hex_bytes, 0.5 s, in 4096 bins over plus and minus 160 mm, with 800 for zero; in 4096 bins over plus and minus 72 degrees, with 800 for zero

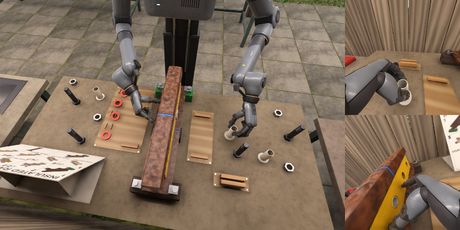R -74 681 421, 86 50 -13, -21 11 -97, 67, tips 17 -10 123, 29 103 125, 6 44 75, -13 40 67. L 269 697 341, -48 85 -21, -37 2 93, 23, tips 17 -26 123, 25 -65 125, 6 -67 124, -13 -42 57. Base. Camera 795, 0 86 51, 100 0 0

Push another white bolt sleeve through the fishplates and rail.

8008008008008008004CF800800800800800800800800800800800800AF178F96B7315F3A43E8A800800800800800800800800800800800800800800800
